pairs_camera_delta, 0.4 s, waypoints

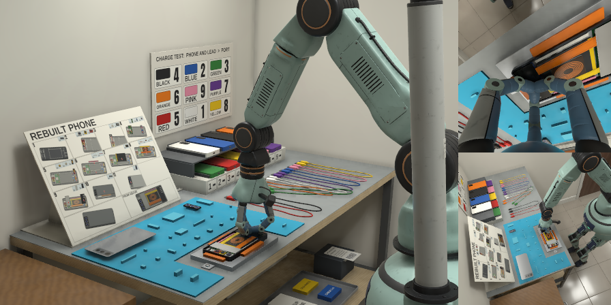R 52 200 1540, -2 96 27, -100 -3 4, 0, tips 0 -6 131, 6 3 132, -6 3 132. Base. Camera 614, 1 -96 -26

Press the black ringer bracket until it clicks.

position x=-1 y=-22 z=-7 rotation rx=+0.0 ry=-2.1 rz=-1.3 grip=+27 thumb thumb_x=+0 thumb_y=-25 thumb_z=+13 index index_x=+22 index_y=+13 index_z=+13 middle middle_x=-22 middle_y=+13 middle_z=+13
